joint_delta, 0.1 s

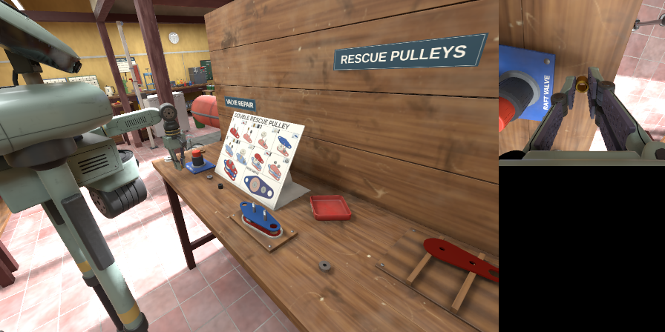R joints -93 104 75 120 71 96 67, 569 201 62, 0 1 -100, -99 12 0, 16. Torso joints 605. Base. Camera 29 -637 467, 71 57 -42, 59 -80 -8

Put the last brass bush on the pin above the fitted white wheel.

R515534451499445522466496
